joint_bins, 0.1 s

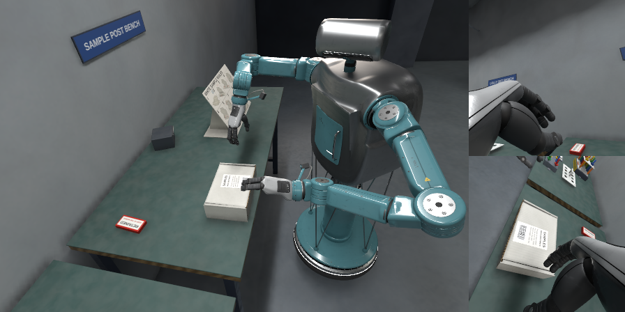R joints 104 38 -85 110 83 -77 36, 478 -103 996, -19 -14 -97, 77 59 -24, 68, tips 15 6 125, 21 89 126, 4 89 126. L joints 60 73 -77 128 135 41 -30, 541 210 1010, 67 -60 -44, -68 -27 -68, 20, tips 15 -29 125, 21 -64 125, 4 -64 125. Torso joints 256. Base. Camera 677 800 1604, -14 -78 -61, -96 25 -10

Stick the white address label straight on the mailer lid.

124 118 125 124 121 130 135 182 128 128 128 128 128 128 128 128 128 128 128 128 128 128 128 127 52 128 128 128 128 128 128 128 128 128 128 128 128 128
